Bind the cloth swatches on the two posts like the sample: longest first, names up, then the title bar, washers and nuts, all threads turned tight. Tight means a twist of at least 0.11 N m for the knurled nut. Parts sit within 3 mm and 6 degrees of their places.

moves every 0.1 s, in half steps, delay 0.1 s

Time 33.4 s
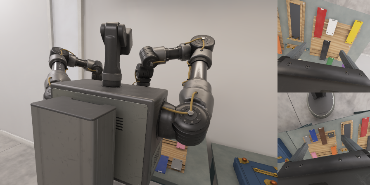C512 R508560433500600500407500538110e568476420 L427582513500600500407500537110e379496478

hold
R500496500 L500496500
R500486500e500486500 L500486500e500486500
R500474500e500472500 L500472500e500472500
R502460499e500460500 L502460499e500460500
R501450497e501454497 L501450497e499454498
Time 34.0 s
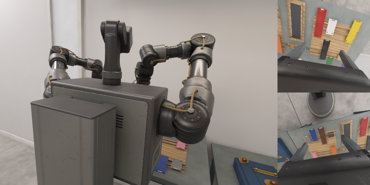C512 R508556433500600500407500538110e568471420 L427578513500600500407500537110e379491477

R499444498e501450494 L502444499e501450497
R500450500e501454497 L500450500e499454498
R500456500e500456500 L500456500e500456500
R500456500e500456500 L500456500e500456500
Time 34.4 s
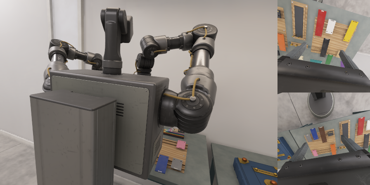C512 R508546433500600500407500538110e568462419 L427568513500600500407500537110e379482477

R500456500e500456500 L500456500e500456500
R502456499e500456500 L500456500e500456500
R502456499e500456500 L502456499e500456500
R500456500e500456500 L502456499e500456500
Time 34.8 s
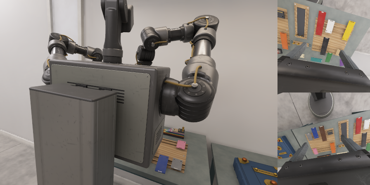C512 R508537433500600500407500538110e568453419 L427559513500600500407500537110e380473477

R500458500e498458501 L500458500e500458500
R500458500e499458503 L500458500e500458500
R500458500e501456502 L500458500e498458501
R500458500e500456500 L499458498e500456500
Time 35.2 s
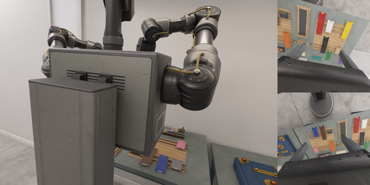C512 R508529433500600500407500538110e568446419 L427551513500600500407500537110e380466477

R502462499e499460503 L499462498e500458500
R501472497e500466507 L502470499e499464503
R499486498 L502484499
R500496500 L500496500
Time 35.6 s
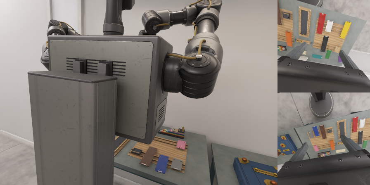C512 R508521433500600500407500538110e568437421 L427543513500600500407500537110e380457478

hold
hold
R500498500
hold
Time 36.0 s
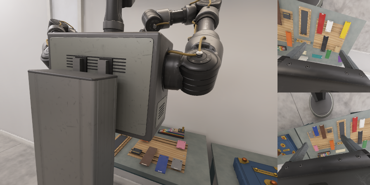C512 R508521433500600500407500538110e568437420 L427543513500600500407500537110e379458478

B500500502
B500500508
B500500519
B500500531
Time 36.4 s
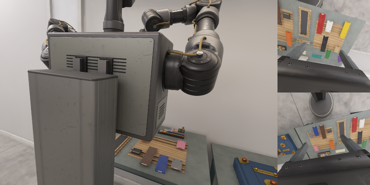C512 R507521433500600500407500536110e566437423 L425543512500600500407500536110e377458475

L494500499 B500500542
B500500551
B500500560
R497500499 B500500566
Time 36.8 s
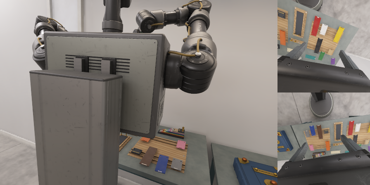C512 R497521437500600500403500524110e557437435 L405543504500600500403500523110e361458460

L499498498 B500500572
B500500576
R499498498 B500500580
B500500581
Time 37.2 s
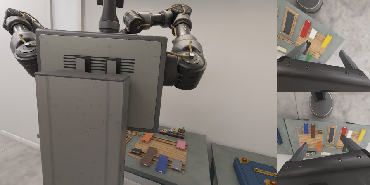C512 R480521441500600500400500502110e538437452 L376543486500600500400500502110e342458432

L499500498 B500500579
B500500576
B500500572
B500500567
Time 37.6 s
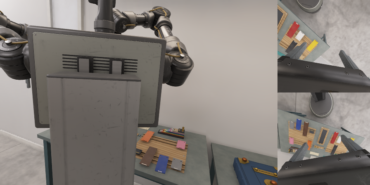C512 R461521440500600500402500479110e515437464 L349543460500600500402500479110e329458400

B500500560
R503500501 B500500551
B500500541
L504498502 B500500531
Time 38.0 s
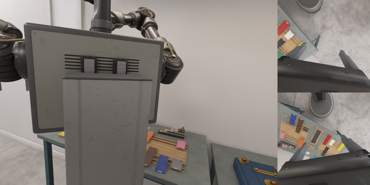C512 R449521437500600500407500464110e502437469 L336543439500600500407500464110e325458381

B500500520
R504500502 B500500509
L503500505 B505500502
R504500502 B514500499
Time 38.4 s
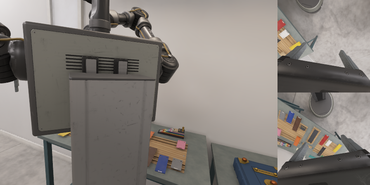C512 R444521435500600500409500458110e494437471 L331543430500600500409500458110e324458372

B525500499
B535500499
B545500500
B552500500
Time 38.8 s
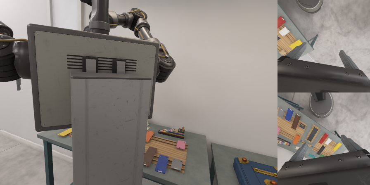C512 R440521445500600500409500458110e489437484 L327543441500600501409500458110e318458385

B558500500
B564500499
B566500499
B567500499
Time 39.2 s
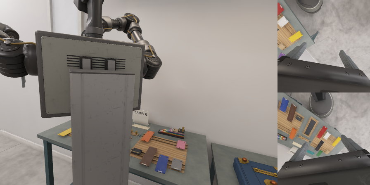C512 R429521469500600500409500458110e478437508 L316543465500600500409500458110e307458410

B566500500
B564500500
B560500500
B554500500
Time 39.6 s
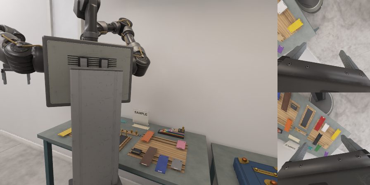C512 R417521495500600500409500458110e466437533 L304543491500600500409500458110e296458435

B545500500
B536500500
B527500500
B516500500
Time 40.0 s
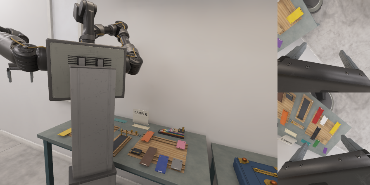C512 R409521512500600500409500458110e460437548 L296543508500600500409500458110e289458450

B506500498
B500500493
B499500483
B500500472
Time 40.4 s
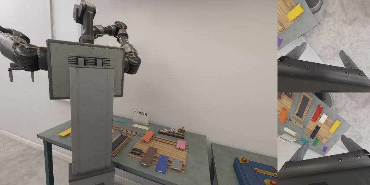C512 R409521514500600500409500459110e461437548 L296543511500600500409500459110e289458454

R503500505 L503500505 B500500460
B500500451
L503500508 B500500443
R504500499 B500500437
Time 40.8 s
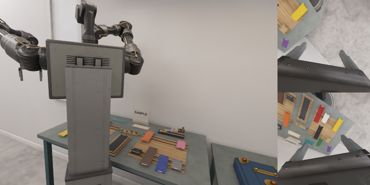C512 R417521517500600500405500469110e472437546 L304543526500600500405500469110e291458468

B500500430
B500500425
L503498501 B500500422
L504500502 B500500420
